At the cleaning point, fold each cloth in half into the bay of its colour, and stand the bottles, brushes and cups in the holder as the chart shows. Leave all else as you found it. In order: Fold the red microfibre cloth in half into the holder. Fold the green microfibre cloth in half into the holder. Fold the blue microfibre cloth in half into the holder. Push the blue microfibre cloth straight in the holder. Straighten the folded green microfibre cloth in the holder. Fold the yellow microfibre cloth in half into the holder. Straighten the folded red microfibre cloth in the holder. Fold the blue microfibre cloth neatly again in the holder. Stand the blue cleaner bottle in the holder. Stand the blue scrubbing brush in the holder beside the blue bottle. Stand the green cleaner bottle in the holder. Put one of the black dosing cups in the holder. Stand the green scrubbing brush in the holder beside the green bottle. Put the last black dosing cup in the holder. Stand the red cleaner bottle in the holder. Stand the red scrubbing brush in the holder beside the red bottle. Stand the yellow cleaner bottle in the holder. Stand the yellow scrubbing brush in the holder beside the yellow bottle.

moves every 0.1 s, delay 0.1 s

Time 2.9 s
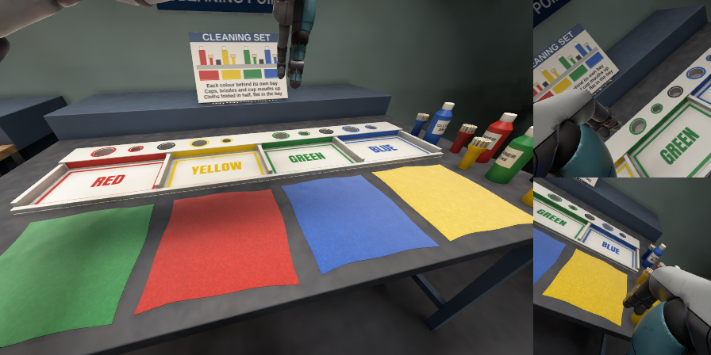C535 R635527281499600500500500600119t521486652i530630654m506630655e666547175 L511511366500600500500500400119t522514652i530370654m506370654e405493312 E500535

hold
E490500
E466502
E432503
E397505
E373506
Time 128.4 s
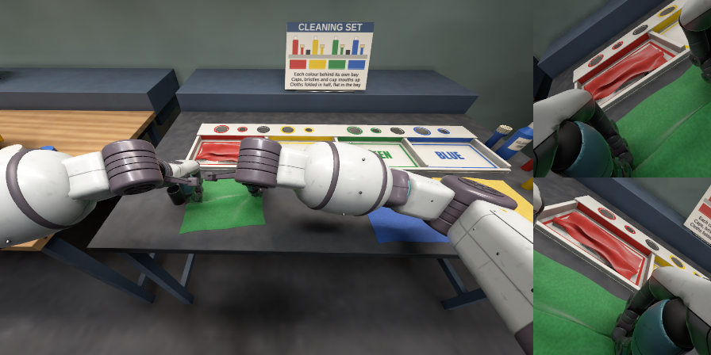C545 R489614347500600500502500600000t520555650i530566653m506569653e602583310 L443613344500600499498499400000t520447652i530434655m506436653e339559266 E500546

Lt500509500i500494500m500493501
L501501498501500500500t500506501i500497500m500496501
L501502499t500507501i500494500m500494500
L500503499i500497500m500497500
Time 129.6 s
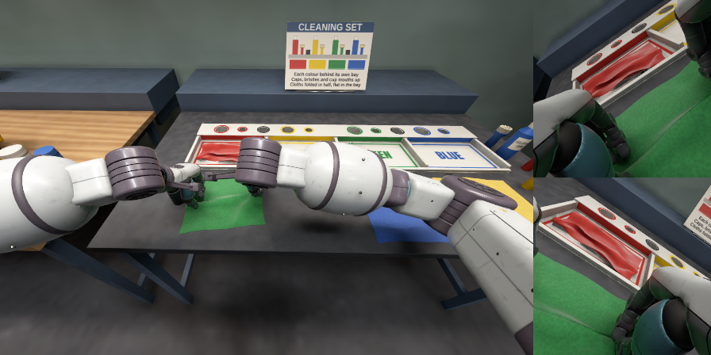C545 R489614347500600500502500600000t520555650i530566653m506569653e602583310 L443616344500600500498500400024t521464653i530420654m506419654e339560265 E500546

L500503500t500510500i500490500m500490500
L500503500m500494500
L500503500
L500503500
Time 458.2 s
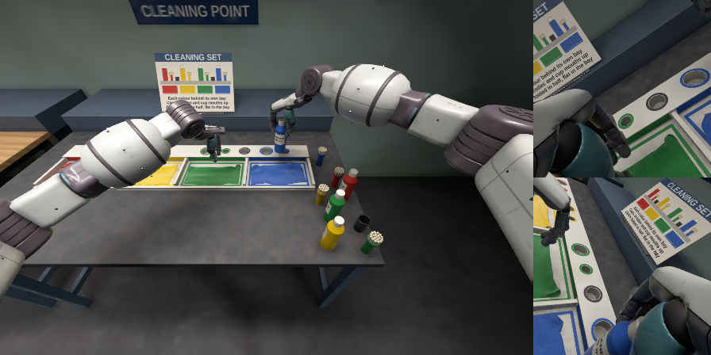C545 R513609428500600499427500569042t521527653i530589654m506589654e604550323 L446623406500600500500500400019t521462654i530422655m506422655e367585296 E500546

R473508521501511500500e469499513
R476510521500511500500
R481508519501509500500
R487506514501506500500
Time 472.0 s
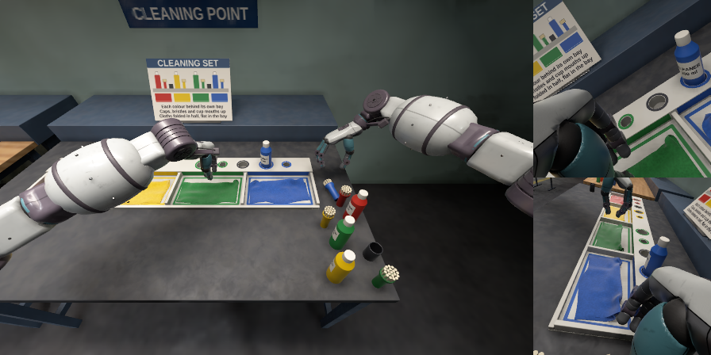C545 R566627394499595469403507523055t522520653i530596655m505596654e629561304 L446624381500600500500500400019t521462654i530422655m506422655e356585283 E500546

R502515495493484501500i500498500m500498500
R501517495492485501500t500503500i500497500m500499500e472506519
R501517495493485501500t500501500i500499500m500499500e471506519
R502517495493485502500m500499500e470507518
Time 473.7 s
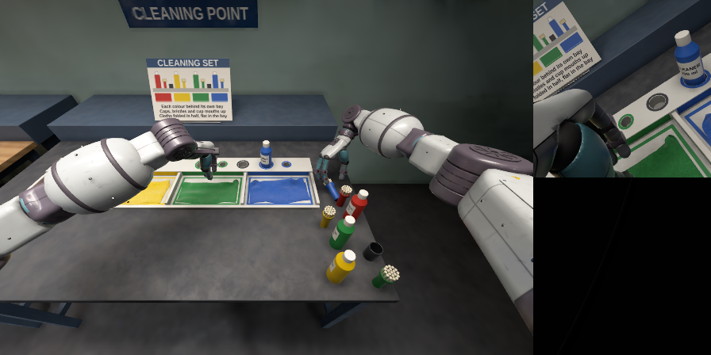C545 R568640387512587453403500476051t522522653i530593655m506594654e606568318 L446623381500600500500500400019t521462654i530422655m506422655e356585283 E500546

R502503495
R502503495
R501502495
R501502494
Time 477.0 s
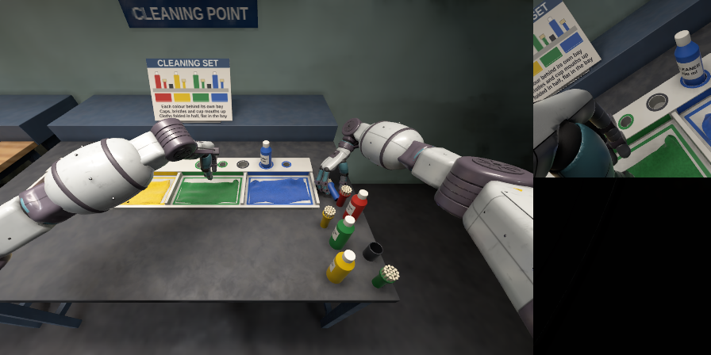C545 R569651382512587453403500476044t522525653i530589655m506590655e609574315 L446623381500600500500500400019t521462654i530422655m506422655e356585283 E500546

Rt500504500i500495500m500495500
Rt500503500
Rt499500500i500499500m500499500
Rt500503499i500497499m500499499
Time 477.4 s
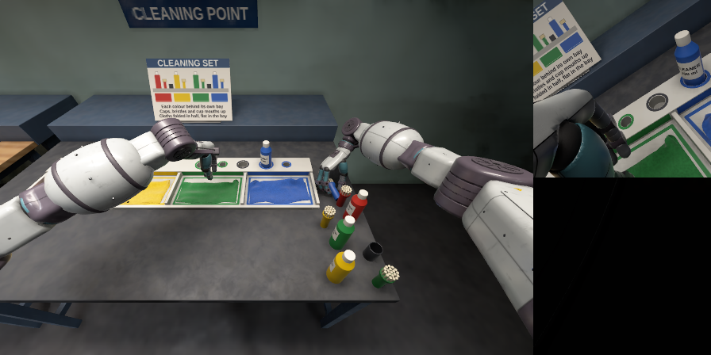C545 R569651382512587453403500476032t522531653i530583655m506584655e609573315 L446623381500600500500500400019t521462654i530422655m506422655e356585283 E500546

Rt500501500i500500499m500499500
Rt500502500i500498500m500499500
Rt500505500i500496500m500498500
Rt500502500i500499500m500498500
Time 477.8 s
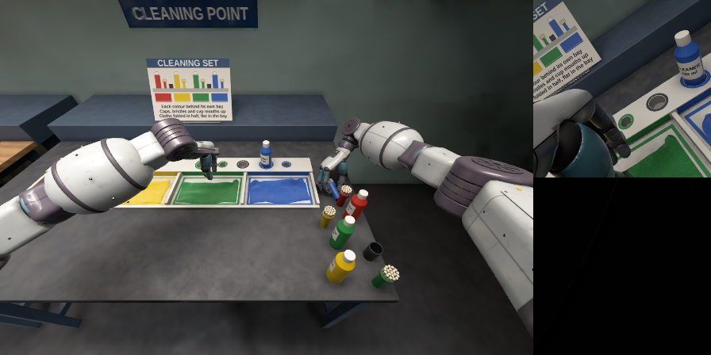C545 R569651382512587453403500476030t522532653i530582654m506583654e609573315 L446623381500600500500500400019t521462654i530422655m506422655e356585283 E500546

Rt500504500i500496500m500495500
Rt500504500i500496500
Ri500496500m500495500
Rt500502500i500499500m500499500
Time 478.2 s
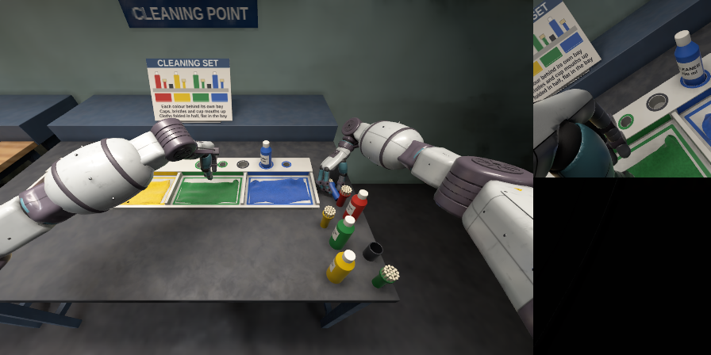C545 R569651382512587453403500476024t522535653i530578655m506580655e609573315 L446623381500600500500500400019t521462654i530422655m506422655e356585283 E500546

Rt500507498i500497499m500498499
Rt501513496i500494498m500497498
Rt501514496i500493497m500496498
Rt501514496i500491497m500494498
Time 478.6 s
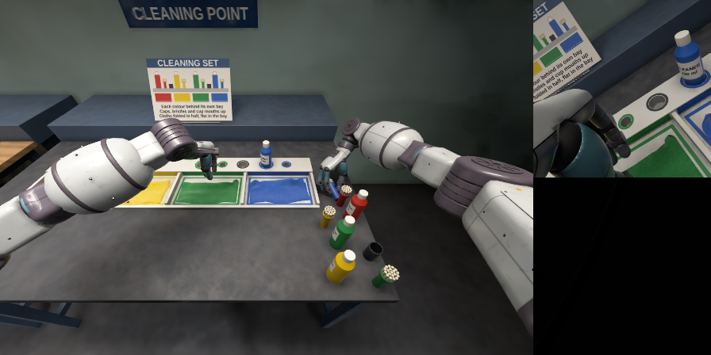C545 R569651382512587453403500476022t522537653i530578654m506580654e609573315 L446623381500600500500500400019t521462654i530422655m506422655e356585283 E500546

hold
hold
hold
R499496503
R498491505
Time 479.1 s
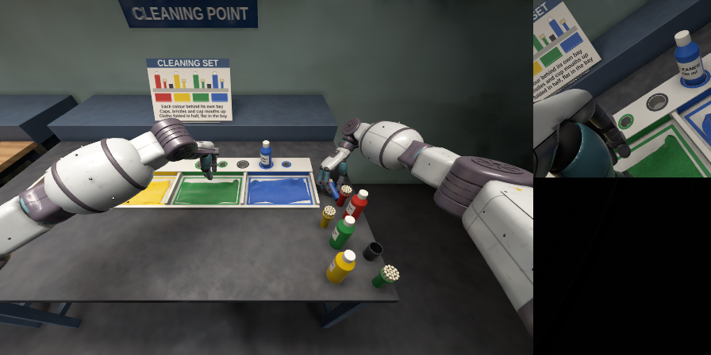C545 R569651382512587453403500476021t522537653i530578654m506579654e609573315 L446623381500600500500500400019t521462654i530422655m506422655e356585283 E500546

R497485508501500500500
R497482509503500501500
R496479510508500502500
R496478509511500503500
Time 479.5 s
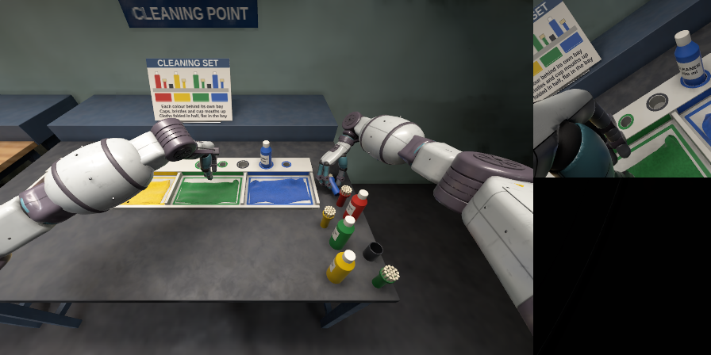C545 R568645386511589455403500476021t522537653i530578654m506579654e608571316 L446623381500600500500500400019t521462654i530422655m506422655e356585283 E500546

R496479508513500503500e524486489
R495481507513501504500
R493483506514501504500
R491485506514502503500
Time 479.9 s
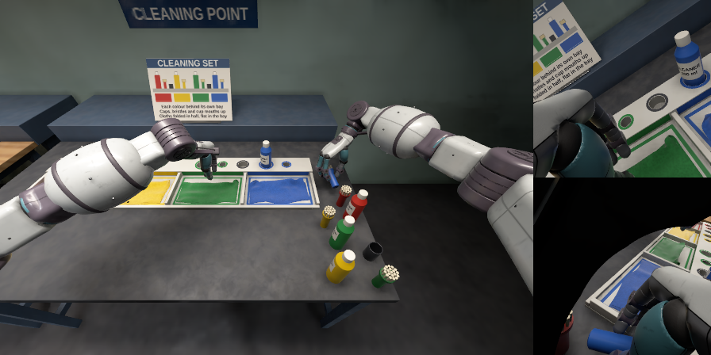C545 R566638390507596472403500477021t522537653i530578654m506579654e616566313 L446623381500600500500500400019t521462654i530422655m506422655e356585283 E500546

R489486506514502503500
R489486506513502503500
R489488505513502504500
R488488505513502504500e517496487
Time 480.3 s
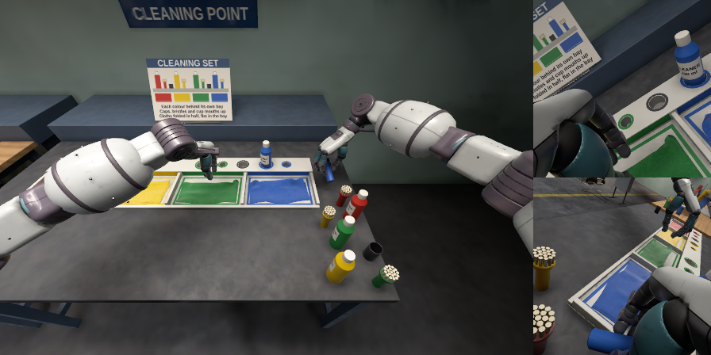C545 R561632393504599490402502479021t522537653i530578654m506579654e624565307 L446623381500600500500500400019t521462654i530422655m506422655e356585283 E500546

R488489505513502503500e516495487
R488488505514502503500
R488488505514502503500
R488489505513502504500 L500500500
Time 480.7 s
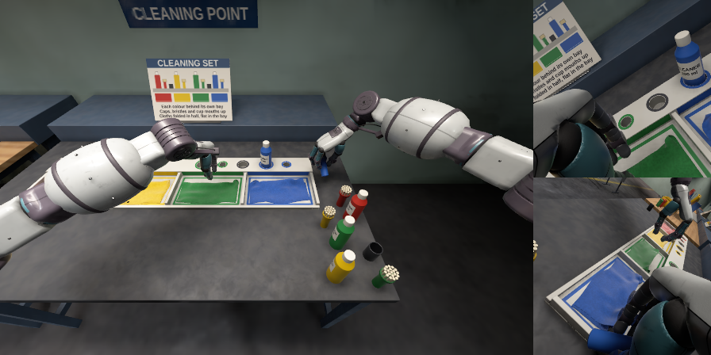C545 R556628396500600509402501482021t522537653i530578654m506579654e630563302 L446623381500600500500500400019t521462654i530422655m506422655e356585283 E500546

R488490506513502504500
R487492506514502503500
R486494506514502502500
R484496507514502502500
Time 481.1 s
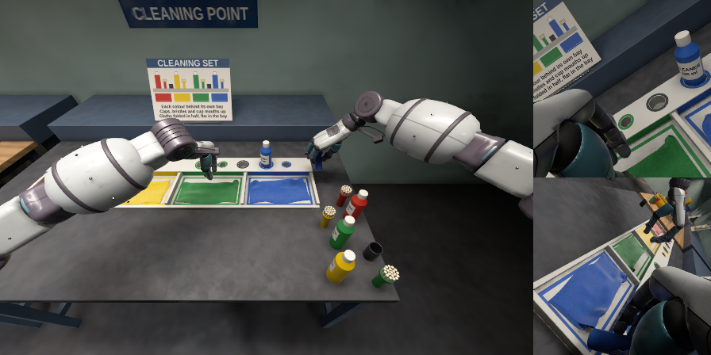C545 R551624399497596527401501485021t522537653i530578654m506579654e635564298 L446623381500600500500500400019t521462654i530422655m506422655e356585283 E500546

R483499508513503502500e505501494
R482502508513503502500
R482502509514503501500
R482504508514503501500
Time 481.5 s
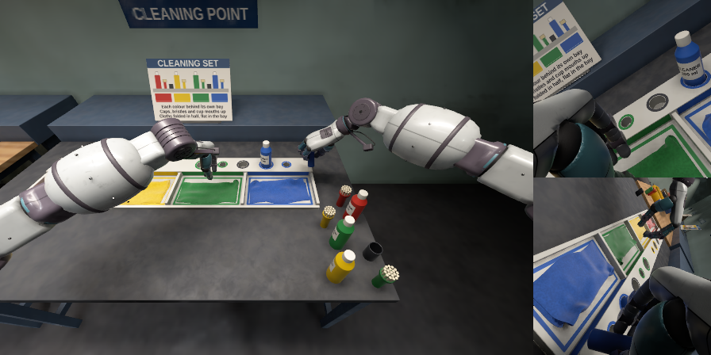C545 R544623404496590544401501489021t522537653i530578654m506579654e637564296 L446623381500600500500500400019t521462654i530422655m506422655e356585283 E500546

R482503509514503501500
R481504509514502502500
R481504509514502502500
R481505509514503501500
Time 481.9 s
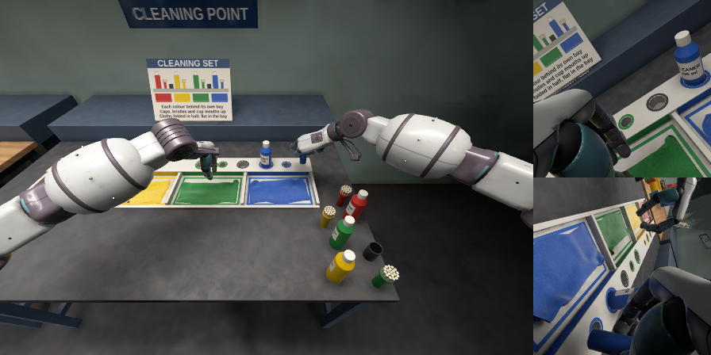C545 R536624408497580560400501493021t522537653i530578654m506579654e636567295 L446623381500600500500500400019t521462654i530422655m506422655e356585283 E500546

R482503510514503501500e496506502
R481503509514503501500
R481504509514503501500
R481505509513503501500
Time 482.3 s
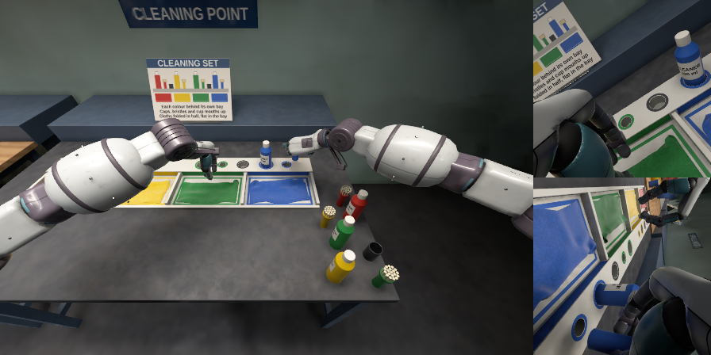C545 R529624412499567574400501498021t522537653i530578654m506579654e635570295 L446623381500600500500500400019t521462654i530422655m506422655e356585283 E500546

R485504508511502501500
R489503506509502501500
R494502503
hold
